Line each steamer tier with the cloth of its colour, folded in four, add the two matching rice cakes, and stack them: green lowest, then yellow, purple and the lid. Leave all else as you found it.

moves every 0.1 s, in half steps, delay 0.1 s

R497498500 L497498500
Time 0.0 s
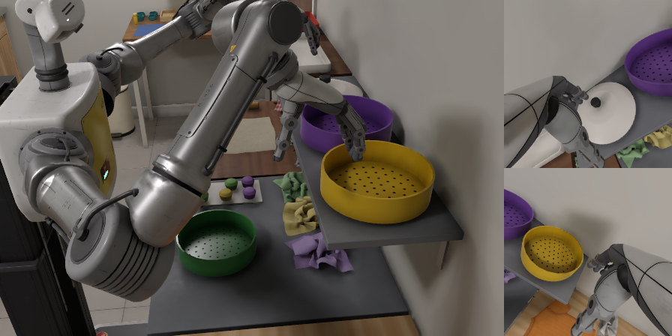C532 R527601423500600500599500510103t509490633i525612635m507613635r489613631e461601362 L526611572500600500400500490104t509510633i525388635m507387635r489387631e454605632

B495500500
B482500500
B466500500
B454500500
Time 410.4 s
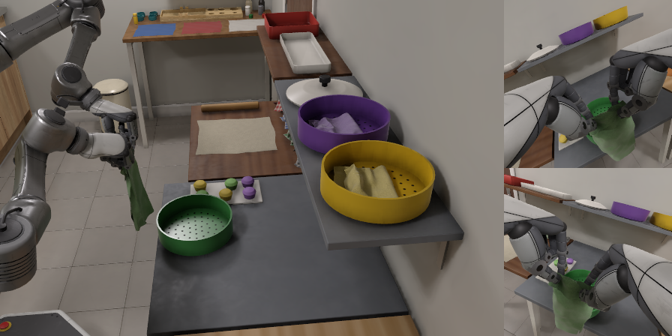C532 R416667517507591541598486515000t517541633i518560634m507548570r489545562e395639405 L414665532515596475401514495000t518456633i518441635m507451568r489453560e372588627

R499558501 L499558501t501488496e520550495
R501548501 L501550501t501488496e516546499
R508536500500500497500 L508536500500502497500t501488496e511536498
R517526501502502496500 L518526502500502494500t501488496
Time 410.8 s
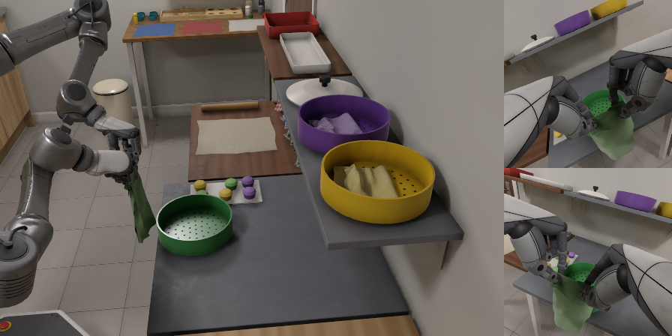C532 R417679517507591541598486515000t517541633i518560634m507548570r489545562e392648404 L415677533515596475401514495000t518456634i518441635m507451568r489453560e376598626

R527520503502502496500 L528520504500502494500t501488495
R535518503500502494500 L535518503500502494500t501488495
R538516503500502492500 L541516503500502492500t501488495
R541514503502502490500 L542516505499502490500t501488496e506522495
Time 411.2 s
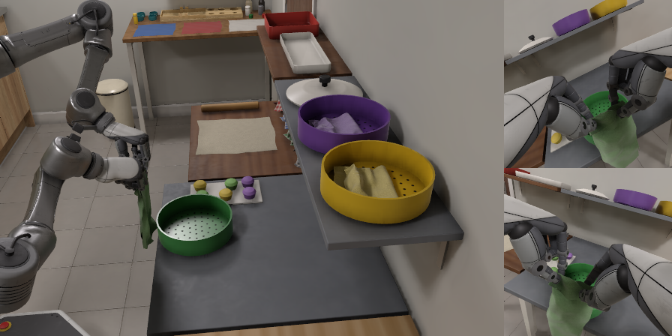C532 R423683518511591541597482514000t517541633i518560634m507548570r489545562e391652405 L422682533518595475402518497000t518456634i518441635m507451568r489453560e377603626

R542514505501502489500 L544514504499502490500t501488496e506520497
R544514504499504490500t500504499i501496499 L547514504500502492500t501488496e506524497
R544516504499504493500t500505499i501495499 L548518505499502493500t501488496e506524497
R545518502t500503499i500497499r500501499 L548522505497502494500t501488496
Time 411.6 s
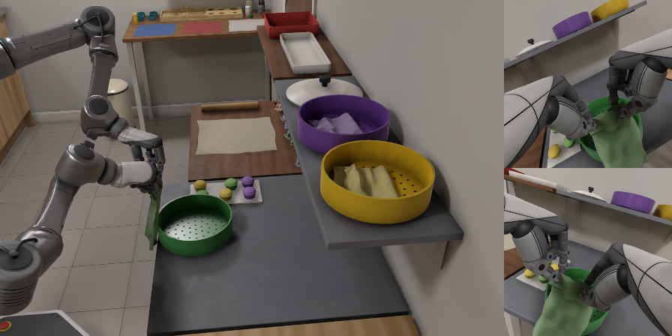C532 R433687519517590540596476512000t517541633i518560635m507548570r489545562e391655406 L432685534523594475403524499000t518456634i518441635m507451568r489453560e378608626

R544522504500502497500t500504499i500496499e504506510 L547522504499502496500t501488496
R544522504500502494500t500506499i500494498m500501499e504508513 L544524504499502496500t501488495
R544522504500502494500t500505499i501495499 L544524504499502496500t501488495
R541524503499502496500t500504499i501496499 L542524505t501488496
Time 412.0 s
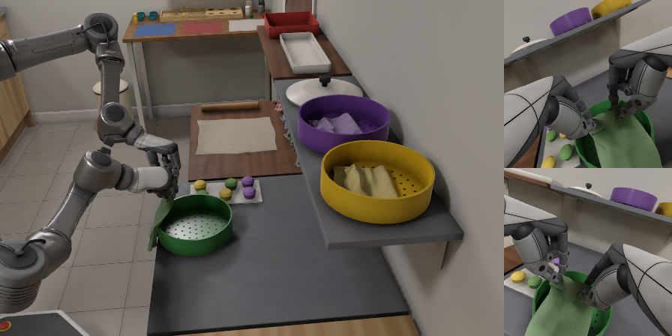C532 R443692519520589540596473511000t517542634i518560635m507548569r489546561e391656408 L442690535526593474404527500000t518456634i518441635m507451568r489453560e380612625

R538526503t500506498i501494498 L539526505499502499500t501488496
R534526505500502500500t500505499i500495498 L537526505t501488496
R532526503t500504499 L534528505t501488496e509528489
R530526503m500500501 L531528504499500499500t501488496e509526486
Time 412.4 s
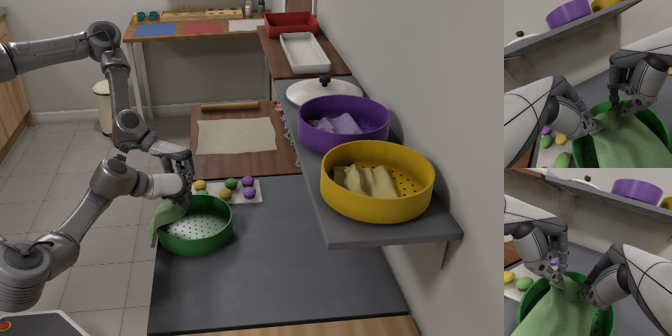C532 R451698520521590539596473510000t517542634i517560635m507549569r489546561e392659412 L451697536526593473404527501000t518456634i518441635m507451568r489453560e381618623

R530526503500502497500t500505499r500499501 L530530503t501488495e506526486
R530528503t500505499 L530528503t501488495
R527532503500502500500t500505499 L527530503500502500500t501488495
R525532501t500505498e505510517 L525532504t501488496
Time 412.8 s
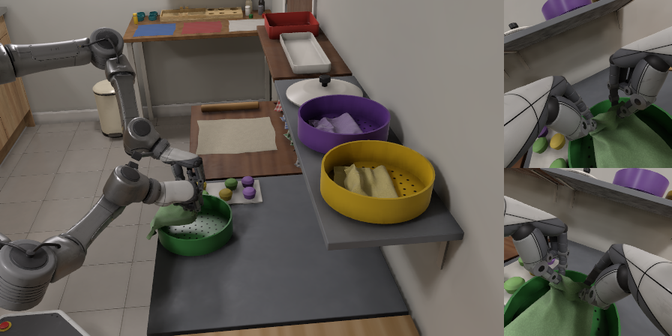C532 R458704521522589539596472509000t517542634i517560635m507549570r489545562e392662415 L458703536526593472404527501000t518456633i518441635m507451568r489453560e383623621

R525532501499500501500t500505498 L525532504500500500500t501488496
R524528503t500505498 L524530503t501488496
R522520504501500501500t500506498i501494498 L523522501499500501500t501488496
R521512502501500501500t500505499i501495499 L520512501500500503500t501488496
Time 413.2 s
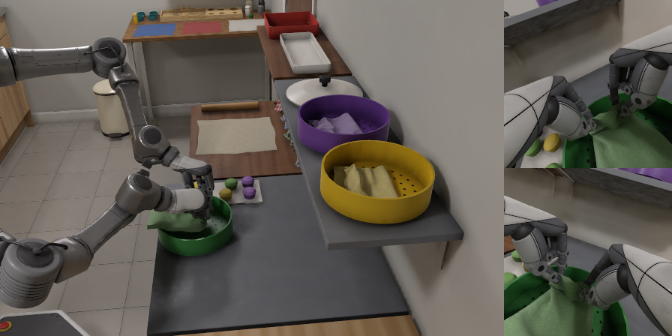C532 R464711521521590538596474509000t517542634i517560635m507549570r489545562e393663418 L464710537525593472404526502000t518456634i518441635m507451568r489453560e384629618

R520500501501500504500t500505499 L520500501501498504500t501488496e511494482
R520492501500498506500t500505499 L520490501501498504500t501488495e512482481
R520486501500498506500i501494498 L518484502500498506500t501488495e514474479
R520484501501500507500t501506498 L517482504501498507500t501488496e511474482
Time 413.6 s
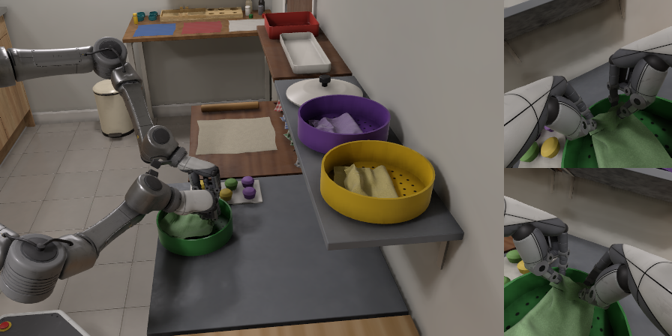C532 R468711522517590539597477510000t517542634i518560635m507549570r489545562e394663420 L468710537522594472403523501000t518456634i518441635m507451568r489453560e386629615

R515482502501500507500 L515480502501498507500t501488496e514476479
R514480501500500506500t500506498 L514482501501500507500t501488496e509472481
R514480501500500506500t500506498 L514480501500500506500t501488496e514472479
R514482501500500506500t500506498e508482509 L514478501500500506500t501488496e509474481
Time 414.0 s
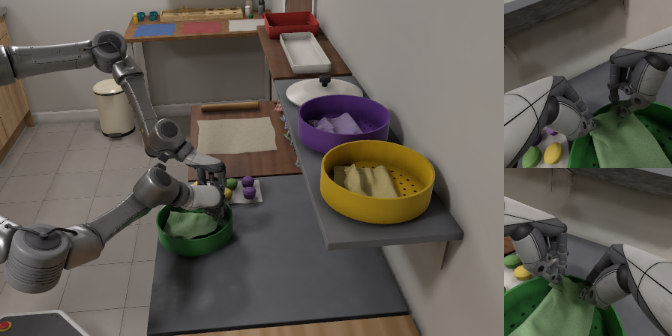C532 R472708522513591539598482510000t517542634i518559635m507549570r489545562e397658422 L472707538517595473402518500000t518456634i518441635m507451568r489453560e388623612

R508484500500500506500t500506498e512478511 L510484502500500506500t501488496
R500490500501500507500t500506498e512476508 L503488500501500507500t501488495
R489494499499498511500t500506498e508476503 L487494498501498510500t501488495
R475500496499496514500t500506498e504482496 L470498497501496513500t501488496
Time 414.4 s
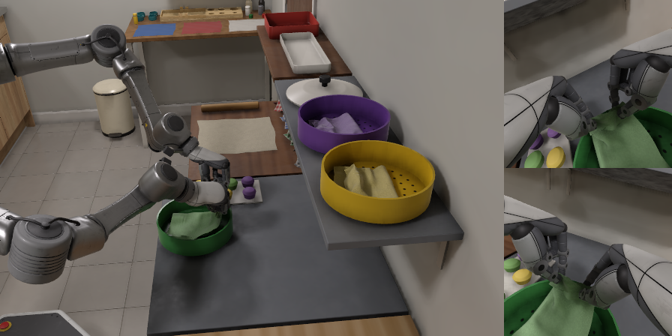C532 R473706522508591540599487510000t517542634i518559635m507549570r489545562e399653423 L473705538512595473401513500000t518456634i518441635m507451568r489453560e389617610

R459502494499496514500t500506498e501486489 L453502496501496513500t501488496
R455504495499496511500t500506498e499490487 L452502495501496513500t501488496
R472500499t500506498 L470500497t501488496
Rt500506498 L489500499t501488496
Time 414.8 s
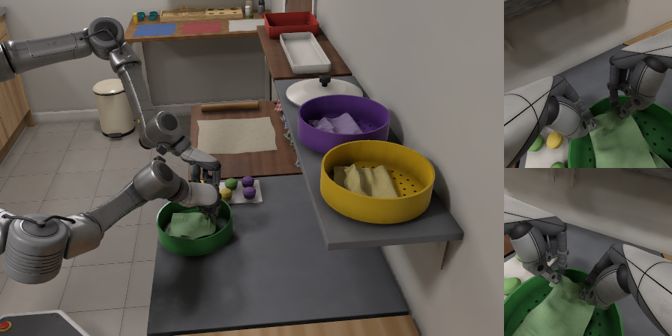C532 R466707521499592539599496513000t517542634i518559635m507549570r489545562e399650420 L465705537505596473400504497000t518456634i518441635m507451568r489453560e389611609

Rt500506498 Lt501488496
Rt500506498 Lt501488496
R497498500t500506498 Lt501488495
Rt500506498 L497496500t501488495
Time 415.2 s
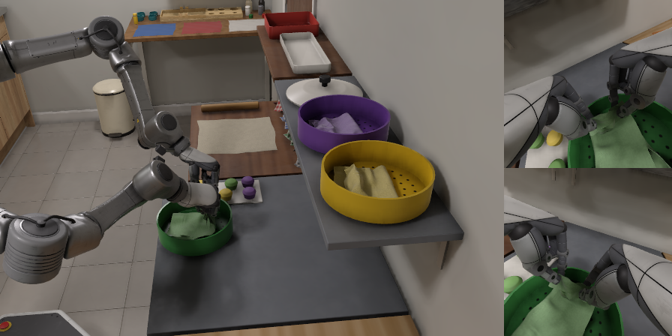C532 R466707522498592539599496513000t517542634i518559635m507549570r489545562e399649420 L465705537504596473400504497000t518456634i517441635m507451568r489453560e389611609

R511496498500504497500t500506498 L514496498500504497500t501488496
R530492494499508493500t500506498 L536494495499508493500t501488496
R537492493498510491500t500506498 L544496495499510490500t501488496
R536494495499510490500t500506498 L543496496499510490500t501488496
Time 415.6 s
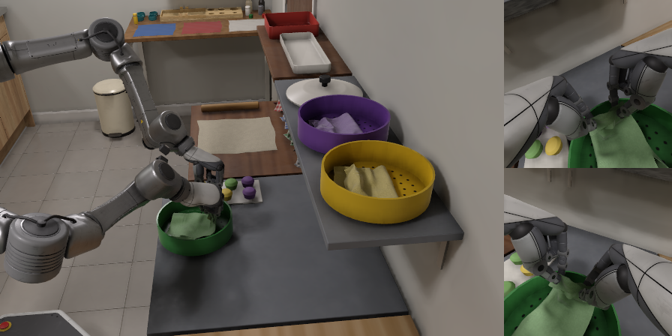C532 R470706521503592539599493510000t517541634i518559635m507549570r489545562e399650421 L470705536506596473400506501000t518456634i518441635m507451568r489453560e389612608

R530494497499508493500t500506498 L537496496499508493500t501488496
R527496497t500506498 L530496497t501488496
R523496498 L524496497499502499500t501488495
R517498498501502499500 L517496498t501488495
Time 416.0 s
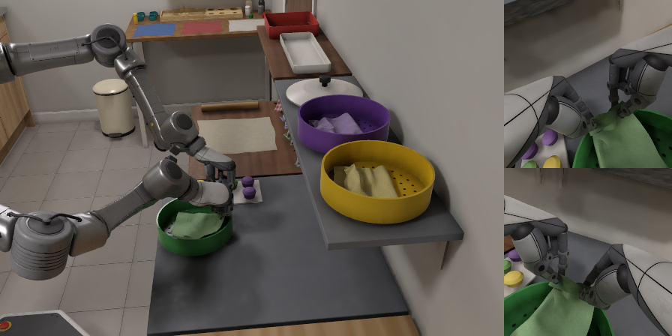C532 R477706520507592538599490505000t517541634i518559635m507549570r489545562e400651424 L477705536508596472401510506000t518456634i517441635m507451568r489453560e391616605

R499498499501502501500 L500498500500500503500t501488495
R480500499501500507500 L479498500501498504500t501488496e503482489
R462500499501498510500e500488492 L460498501501496507500t501488496e500476494
R453500499501496510500e499488487 L450500499501496510500t501488496
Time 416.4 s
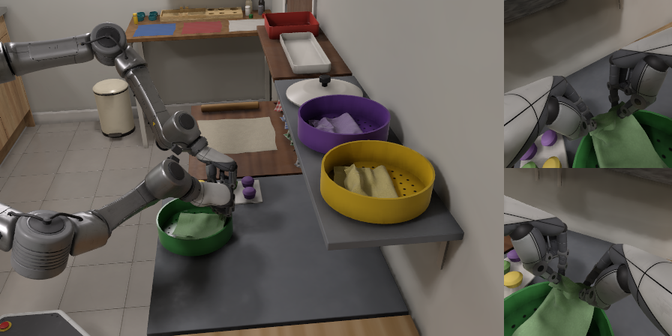C532 R476706520505592539600493505000t517541634i518559635m507549570r489545562e400651424 L476705535506596472400508505000t518456634i518441635m507451568r489453560e391614603

R453504499499496511500e499488487 L449504500501496513500t501488496
R459508499499494514500 L452506500501496516500t501488496
R463510501499494517500t501507498i501494498 L457510501499496517500t501488496
R463512501499494517500t500506498i500495498 L457514501499496517500t501488496
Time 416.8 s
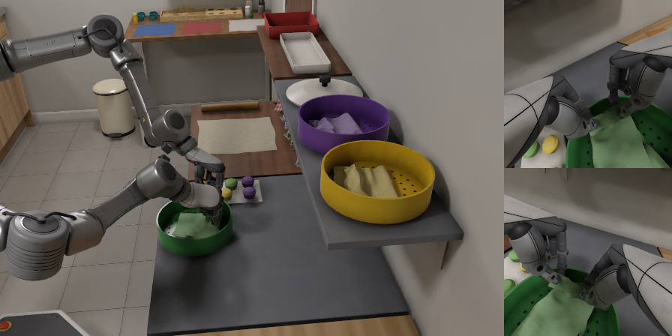C532 R467707520495592539600501508000t517541634i518559635m507549570r489545562e400648420 L466706536498596472400498502000t518456634i518441635m507451568r489453560e390608604

R473508500499496511500 L469510498501496513500t501488496
R487502501 Lt501488495
Lt501488495
L499498501t501488496
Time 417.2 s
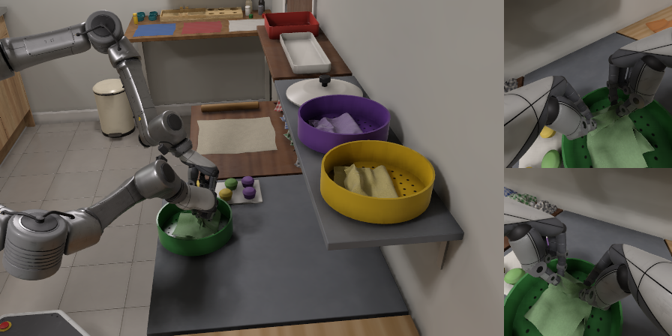C532 R462709520489592538599508510000t517541634i518559635m507549570r489545562e400647419 L461708535492596472400491500000t518456634i517441635m507451568r489453560e391605603

Lt501488496
Lt501488496
R493498501501502501500 L493500501503504500500t501488496
R483504502503508506500 L487504504507510505500t501488496
R474510504505514509500 L483508505511514506500t501488496e507480469
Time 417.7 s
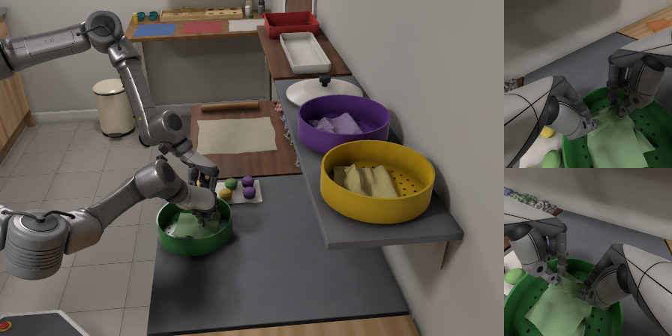C532 R462709520488591539599509510000t517541634i518559635m507549570r489545562e400647420 L461708536491596473400491501000t518456634i517441635m507451568r489453560e391604602

R470512506507516510500 L480510505512516508500t501488495e509482465
R468512507505514509500 L477514505511514509500t501488495e507490472
R470514508502506509500 L471516507508508509500t501488495e503506494
R471518507500500508500 L470516508502502509500t501488496e501516507
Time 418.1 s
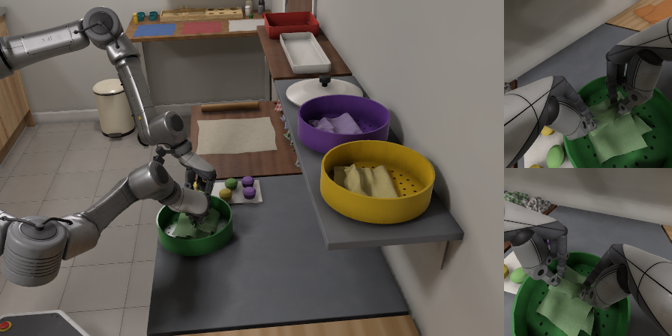C532 R457711521487589544599515500000t517541634i518559635m507549570r489545562e398651419 L457710537483597481402485510000t518456634i518441635m507451568r489453560e392601597

R475516509498498507500 L473518509501498507500t501488496e499518511
R481516506500500506500 L480518505500498506500t501488496
R491514502500500503500 L489516502t501488496
R497512500499498501500 L496516501499500501500t501488496
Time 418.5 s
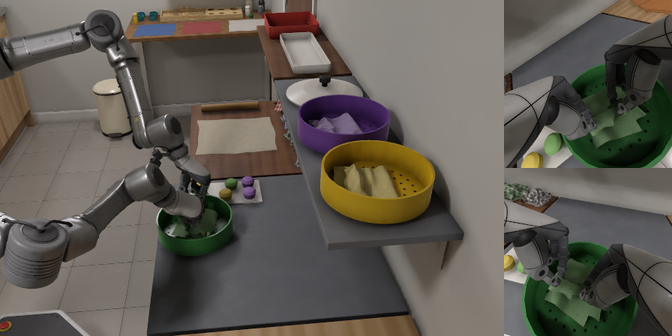C532 R452715523482588544598520500000t517541634i518559635m507549570r489545562e398653420 L452714538478596483403480510000t518456634i518441635m507451568r489453560e391604600

R500510500 L499516501t501488496
R500510500499500499500 L500514500499500499500t501488495
R497512500497500494500 L499512499497500494500t501488495
R497512500498500491500 L497512500498500491500t501488495
